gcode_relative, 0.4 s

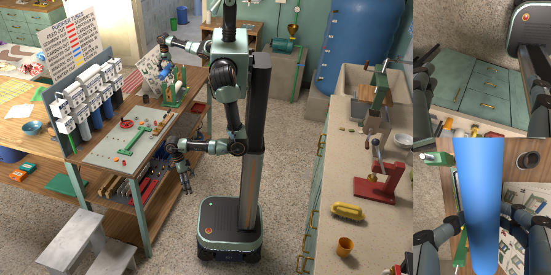R 489 -605 238, 0 -1 -100, 98 -18 0, 40, tips 0 -29 145, 12 29 146, -12 29 147. L 223 312 77, -36 17 -92, -5 -99 -16, 126, tips 0 75 145, 12 -74 147, -12 -74 147. Base. Camera 52 1464 1293, 6 -78 -62, -100 -7 -1

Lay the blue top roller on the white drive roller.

T1 G91 G1 X-42.0 Y-33.1 Z-44.2 A0.0 B0.0 C0.0 S25.7
